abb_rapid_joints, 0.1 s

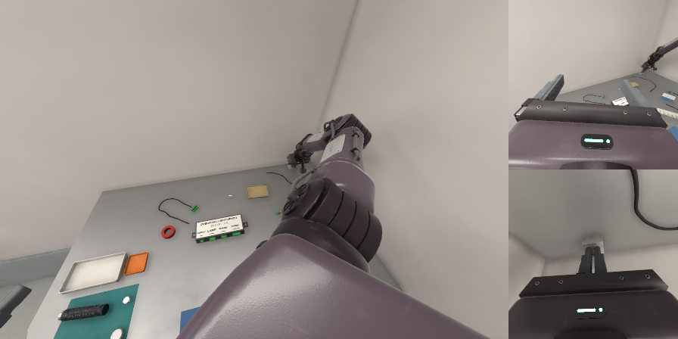R joints 25 88 -82 51 -15 14 128, 282 -830 37, 28 -36 -89, 78 62 0, 4. L joints 12 72 -13 131 -21 18 -116, 463 82 425, 41 -91 -7, -90 -39 -18, 110. Torso joints 812. Base. Camera 96 -73 708, 37 -62 -69, -86 -52 0
T_ROB_R: MoveAbsJ [25.3,87.6,-81.8,51.0,-14.9,14.1,128.3], vmax, fine, tool0;
T_ROB_R: g_MoveTo 4.4;
T_ROB_L: MoveAbsJ [11.6,71.5,-12.6,131.2,-20.6,17.5,-116.2], vmax, fine, tool0;
T_ROB_L: g_MoveTo 110.0;
Set_torso [812.3];
Set_base [0.0,0.0,0.0];

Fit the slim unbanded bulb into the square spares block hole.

T_ROB_R: MoveAbsJ [25.2,87.3,-81.9,50.7,-14.7,14.2,128.4], vmax, fine, tool0;
T_ROB_R: g_MoveTo 6.6;
